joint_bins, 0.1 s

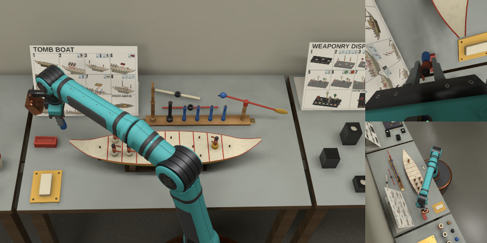R joints -41 11 81 0 87 -37, 599 464 152, 0 0 -100, -98 21 0, 28. Camera -588 331 1696, 57 -17 -81, -22 -97 5

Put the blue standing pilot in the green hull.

129 122 133 128 130 127 0
